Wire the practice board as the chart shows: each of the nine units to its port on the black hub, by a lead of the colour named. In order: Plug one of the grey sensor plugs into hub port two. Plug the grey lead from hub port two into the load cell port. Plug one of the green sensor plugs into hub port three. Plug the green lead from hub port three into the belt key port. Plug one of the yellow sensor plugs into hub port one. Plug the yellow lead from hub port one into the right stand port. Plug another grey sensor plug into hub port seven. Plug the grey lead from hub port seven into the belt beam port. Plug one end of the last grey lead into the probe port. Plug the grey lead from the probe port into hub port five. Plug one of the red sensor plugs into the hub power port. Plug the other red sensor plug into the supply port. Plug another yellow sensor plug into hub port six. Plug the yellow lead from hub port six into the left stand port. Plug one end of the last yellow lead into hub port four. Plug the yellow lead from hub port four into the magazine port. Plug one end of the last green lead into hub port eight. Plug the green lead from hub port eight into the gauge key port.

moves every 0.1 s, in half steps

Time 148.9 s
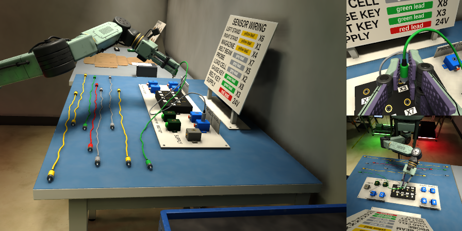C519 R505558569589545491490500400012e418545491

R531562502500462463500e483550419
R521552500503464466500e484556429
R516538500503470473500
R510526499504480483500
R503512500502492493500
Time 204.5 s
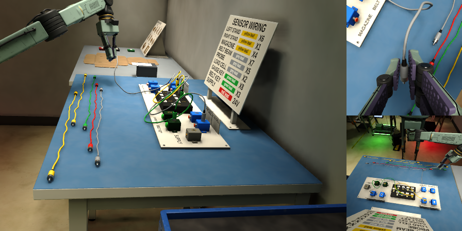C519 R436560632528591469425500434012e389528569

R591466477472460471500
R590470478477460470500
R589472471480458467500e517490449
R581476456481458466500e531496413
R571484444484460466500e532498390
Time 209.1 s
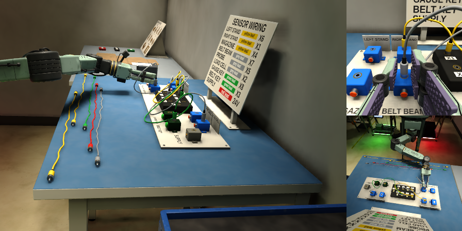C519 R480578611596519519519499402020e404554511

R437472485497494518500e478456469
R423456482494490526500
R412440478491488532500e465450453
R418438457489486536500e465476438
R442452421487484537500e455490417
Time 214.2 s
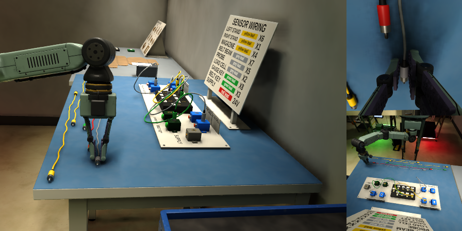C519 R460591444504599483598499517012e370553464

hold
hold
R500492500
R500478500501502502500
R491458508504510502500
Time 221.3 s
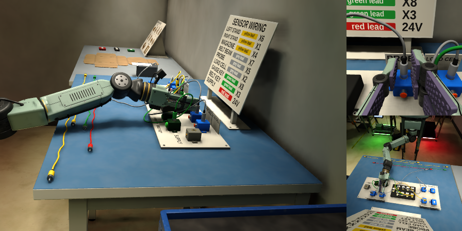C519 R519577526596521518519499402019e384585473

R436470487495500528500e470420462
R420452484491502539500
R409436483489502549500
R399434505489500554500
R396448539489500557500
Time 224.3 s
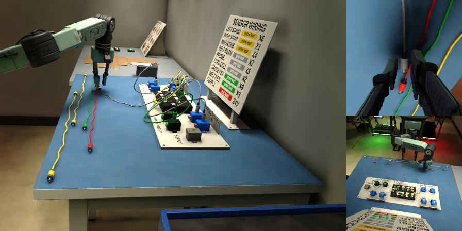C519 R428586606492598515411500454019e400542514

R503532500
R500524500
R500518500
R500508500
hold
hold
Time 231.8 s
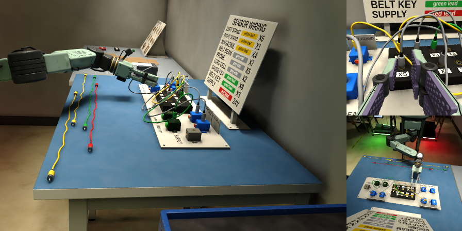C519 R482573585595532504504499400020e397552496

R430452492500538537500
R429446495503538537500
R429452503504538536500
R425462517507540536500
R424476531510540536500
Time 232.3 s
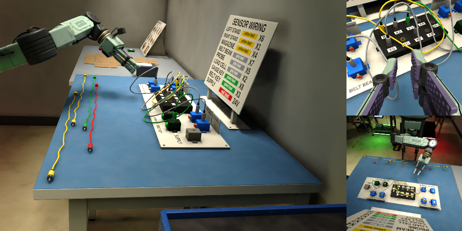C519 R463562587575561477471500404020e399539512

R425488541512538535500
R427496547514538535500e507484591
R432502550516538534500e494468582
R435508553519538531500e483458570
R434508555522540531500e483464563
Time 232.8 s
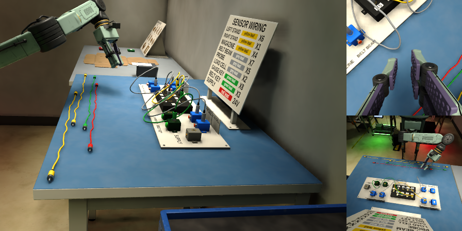C519 R444562600543584468440500420020e399532533

R435512553525538529500e489482549
R438516554526538527500e497498537
R439520552527536525500e505512524
R441524551528536523500
R443534547531536521500
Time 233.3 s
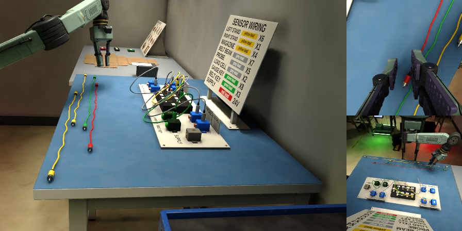C519 R428567614512597481416500446020e399532542

R447544543534536518500
R461552528536536517500
R479556513536538517500
R496550501532534512500
R500538497528528508500
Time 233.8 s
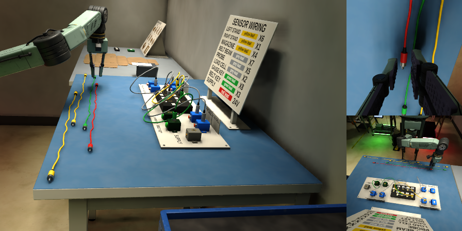C519 R421580619498600509403501476020e403543530

R500524497521518506500
hold
R500502500
R500500500500500500500
hold
R502512499494502500500
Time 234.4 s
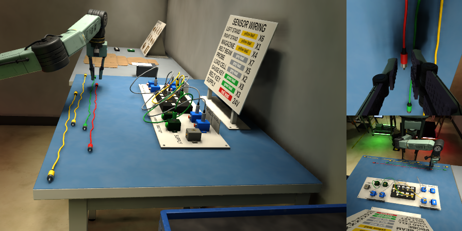C519 R421582619497599516402500482020e404547524

R500530500487502498500
R500540503480500496500
R500538503478498496500
R500526503483500496500
hold
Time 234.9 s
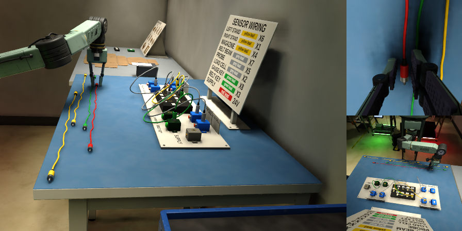C519 R421591620500600501402500482020e405546531

R503502500497500500500
R508502501
R511500504500502500500
R513500502500508500500
R508500501506508500500
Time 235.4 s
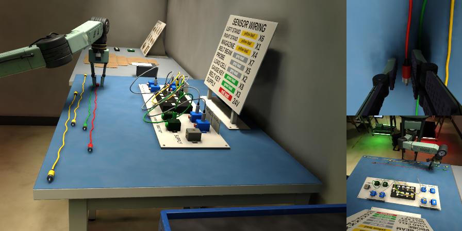C519 R422591620500600500401500483020e405546533

R503502497517504501500
R499502496524502503500
R499502496522500504500
R499502498515500503500
hold
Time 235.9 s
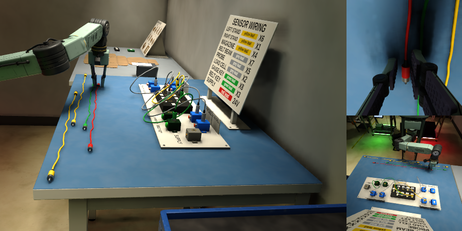C519 R423591619498599516401500487020e405550523

hold
hold
hold
hold
hold
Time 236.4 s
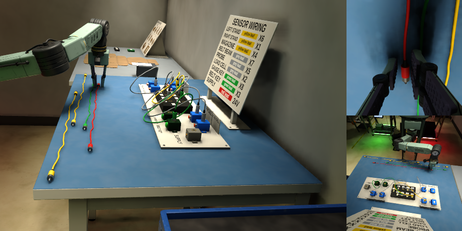C519 R423591619498599517401500487020e405550523

hold
hold
hold
hold
R498504501500500500480
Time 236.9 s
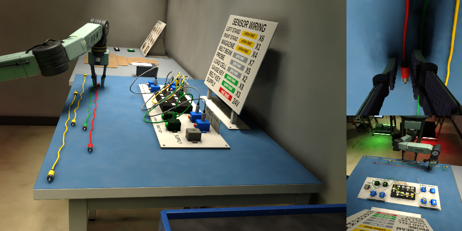C519 R423591619498599517401500487020e405550523

hold
hold
R500502500
hold
hold
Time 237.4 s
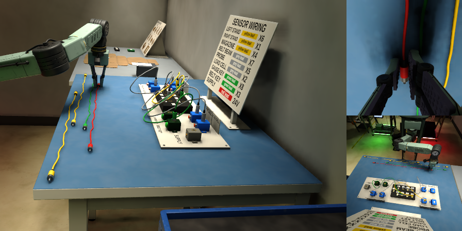C519 R423591619498599517401500487012e405550523

hold
hold
R500498500e503508503
R500484500497498500500e500498506
R501464502496494498500
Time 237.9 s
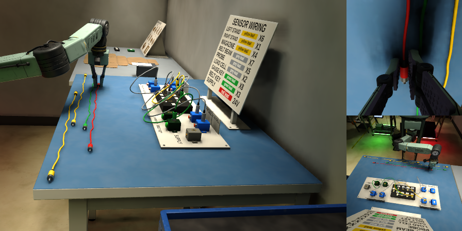C519 R423591619498599516401500487012e405551523

R507440496487486498500
R518428487478478496500
R538428467471470491500
R559430446467464489500
R572440433467462486500
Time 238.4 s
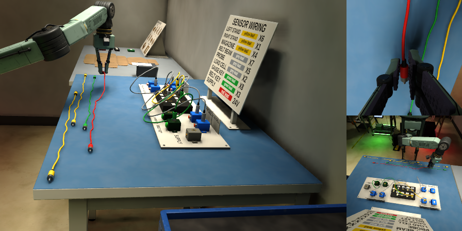C519 R429574614501600499405500468012e402538533

R576452426466462482500
R577458423466462479500
R578462425468462478500
R580464421471462475500
R581466420471460472500
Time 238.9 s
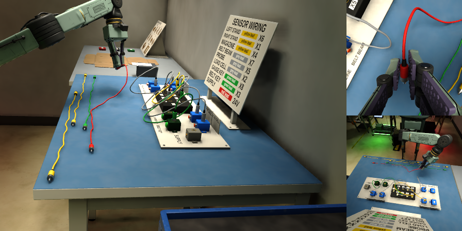C519 R451561592525593472425500434012e397529532

R578470419475462471500
R580472421477462470500e485490431
R581474417478460469500e492512417
R581476420481460469500e498534409
R581480420484462466500e501550404
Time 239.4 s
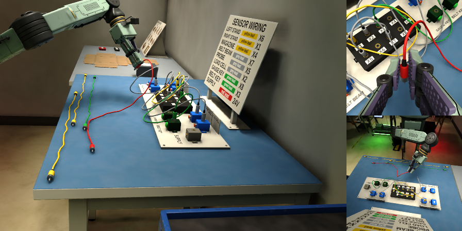C519 R472553571558575469453500412012e394530513

R587484417486462465500e496562398
R591492419489462462500e485560397
R590506427491462462500
R588532443493462461500
R585560458496460461500
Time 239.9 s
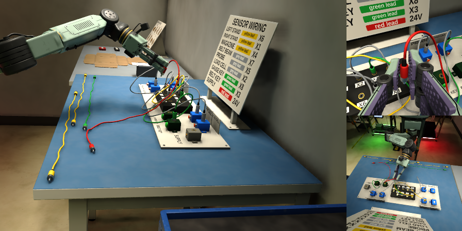C519 R496554551587548487485500401012e391546488

R567572479500460463500
R547570494503462463500
R530560501504466468500
R517544504505472475500
R508524503504484486500
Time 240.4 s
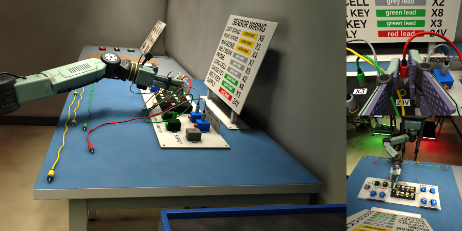C519 R508569548596521516517500401012e386570474

hold
hold
R500502500500500500500
R500502500
hold
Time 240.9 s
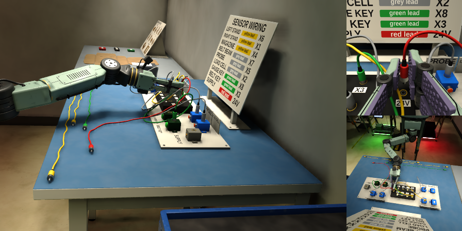C519 R508571548596519519519500402012e385573474

hold
R500508503
R498516504
R498522504
R498522501e500512500
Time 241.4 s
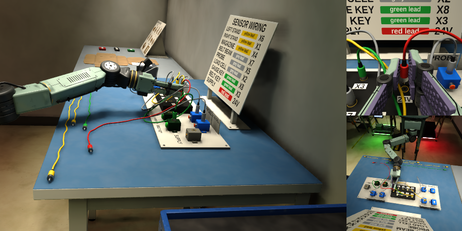C519 R508573548596519519519500402012e385575474

R500522500
R500518500
R500516500
R500518500
R500522500
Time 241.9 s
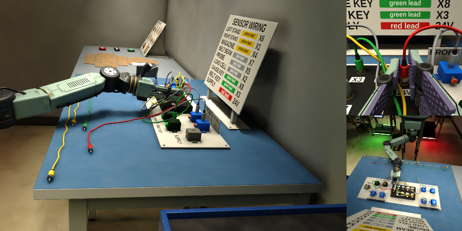C519 R508577548597517519519500402012e385579474

R500526500
hold
R501522502
R501516502
hold
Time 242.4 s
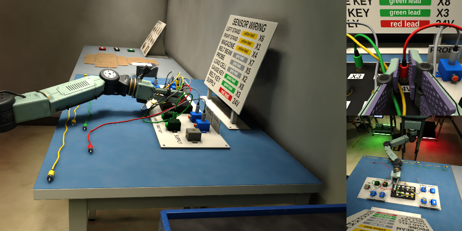C519 R508579548597517519519500402012e385581474

R501514502
R501506502
R501498502
R501496502e499486498
Re499492498
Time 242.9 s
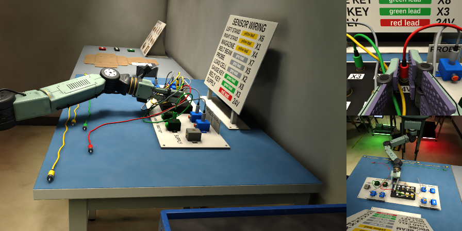C519 R508579548596519519519500402012e385579474

hold
hold
hold
R498496501502500499510
R498496501502500499508
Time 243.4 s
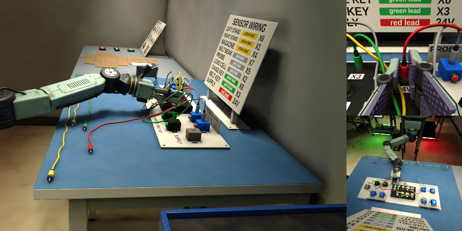C519 R508578548596519519519501402013e385579474

hold
hold
R499502498
R486498496498498504500
R469492492497496508500
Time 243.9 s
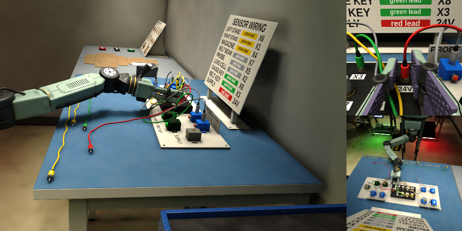C519 R507578548596519519519501402020e384578473

R450480488494492518500
R437470485494488529500e457386468
R431456481490486538500e451368476
R429448482488484542500e457400487
R428446472485480544500e468444491
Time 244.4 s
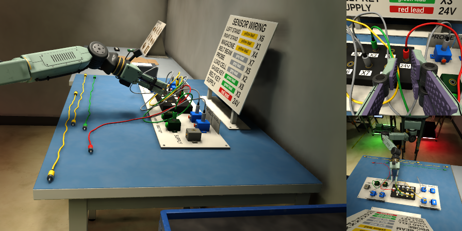C519 R490569544586545526529500404020e374554466

R428448454482476547500e476462494
R434460433481474548500e482466497
R442474418478474548500e491470505
R453488406475470545500
R459496401476466542500
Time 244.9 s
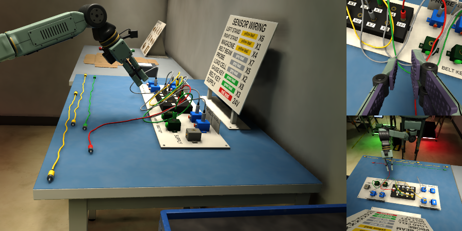C519 R474560526553579530550499414020e369546466

R461502396475464538500
R464506397473460533500
R468510398474458528500
R469514400476456524500e513480521
R468514398474454519500e509480516
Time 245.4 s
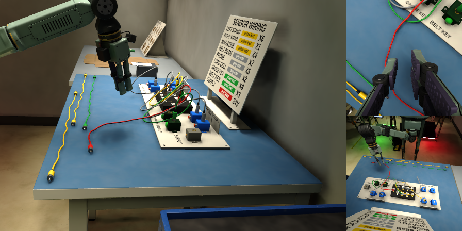C519 R464562499518596523578500438020e373542470

R468516396473452515500e506486510
R468520396474450512500
R468522398475450511500
R466528400475450508500
R468538401476450505500
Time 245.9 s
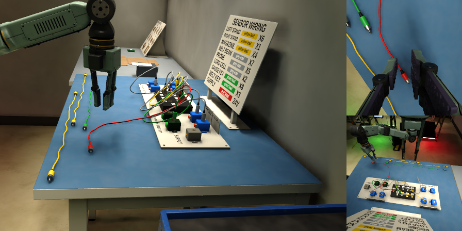C519 R456566475502600507597500475020e371540470

R476548426476450502500
R484558453474448501500
R491556481477454498500
R496544495485464497500
R497528500490476498500
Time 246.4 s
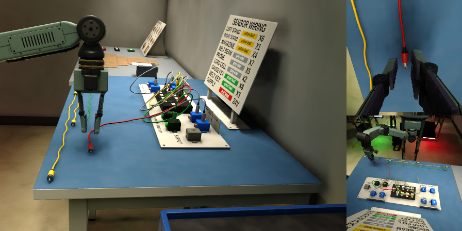C519 R451581461503599486598500522020e363545462

R498510501496490498500
hold
R501500502500500500500
hold
R502510499
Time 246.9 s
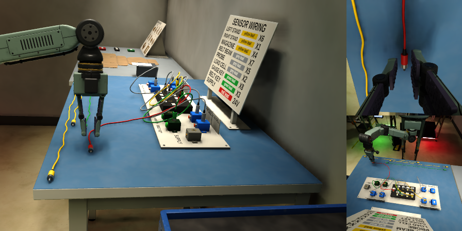C519 R451582461504599484596500526020e362545461

R502522499500504500500
R502532499
R500534500
R500528500
R500520500
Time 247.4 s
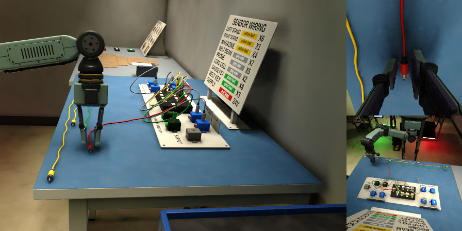C519 R451590461504599484597500525020e361549460

R500510500
R500504500
hold
hold
R500500500500500500480
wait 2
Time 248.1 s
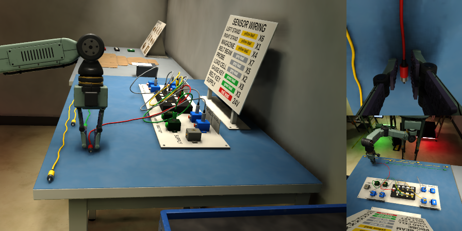C519 R451591461504599484597500525016e361549459

hold
hold
hold
hold
hold
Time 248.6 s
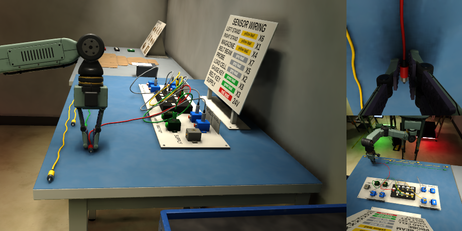C519 R451591461504599484597500525012e361549459

R500498500
R500488500501502502500
R500476500501506502500
R503462500506518500500
R506450500508532501500
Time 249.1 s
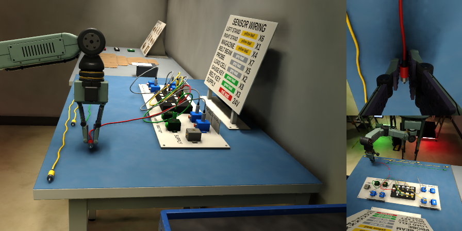C519 R452586461503599485598500519012e363547461

R514440504511542501500
R522436510511546501500
R525440520513548500500
R523448530514550498500
R514454538515550495500
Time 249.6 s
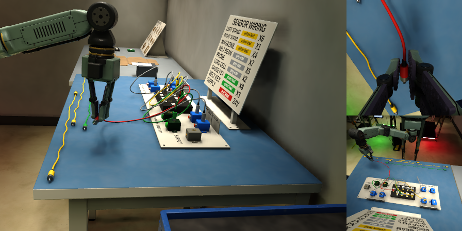C519 R457570465499600498597501475012e373541471

R507458544513548494500
R508458546513550494500
R512462545515550493500
R520464541515550490500
R526466536514548488500
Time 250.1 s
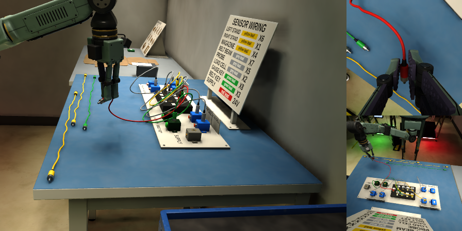C519 R460559476507599509576500435012e374537474

R536468535514548485500
R544470533514546483500
R555472527514544477500
R568474521515542471500
R582478516514538467500
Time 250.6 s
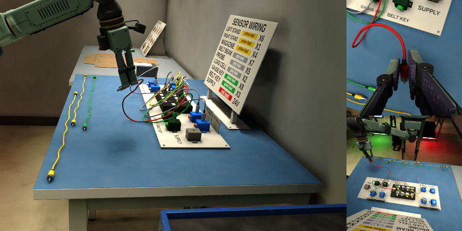C519 R473551484530594514543500410012e375535476

R596484510514534464500
R610494505515528456500
R619508500514520451500
R623526492511512448500
R618544490510508447500
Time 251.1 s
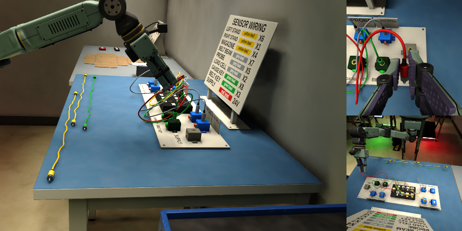C519 R503552485566574515522501402012e380543476

R585558495510506447500
R554564501511504446500
R530558504511500446500
R521554506510498447500
R515542505509498455500
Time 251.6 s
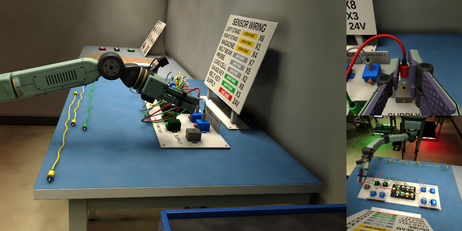C519 R517565485591538517519500402012e374567463

R508528503505500466500
R503514503503500482500
hold
hold
R500502497
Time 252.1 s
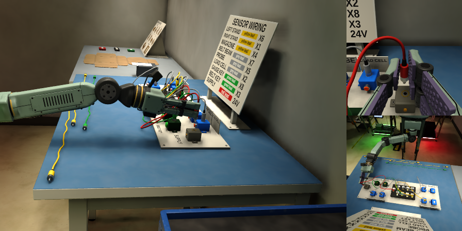C519 R519570486596519519519500402012e372576462

R499512496
R497522497
R499526498
R502524499
R500520500
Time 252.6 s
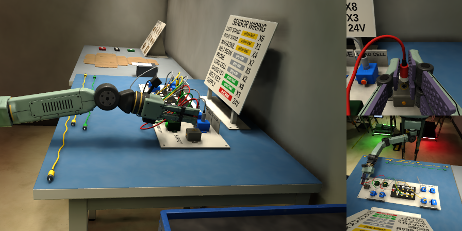C519 R518575485596519519519500402012e371578461

R500518500
R500516500
R502520499500500503500
R502524499
R502528499
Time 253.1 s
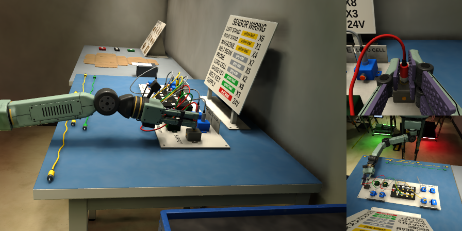C519 R518578486597518519519500402012e371581461

hold
R503526500
hold
hold
R502508499
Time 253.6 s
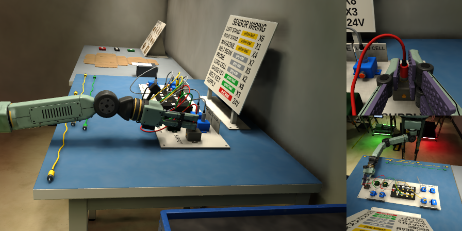C519 R518579485597518519519500402012e371581461

R502498499500500503500
hold
hold
R500498500500500500510
R500498500500500500508
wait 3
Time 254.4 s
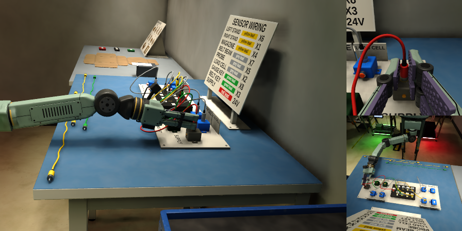C519 R518579485596519519519500402012e371581461

hold
hold
hold
R493498498
R480494496498500504500
